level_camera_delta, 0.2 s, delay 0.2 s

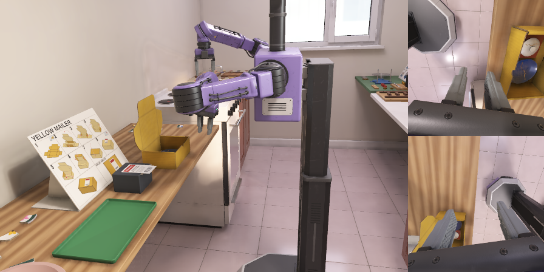R -5 247 1848, 0 100 0, 100 0 3, 70. L -17 437 1472, -9 98 15, -92 -14 37, 32. Base. Camera 1439, -1 30 95, 100 5 0

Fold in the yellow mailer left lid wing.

R468504468497504500494 L464488493501498497500
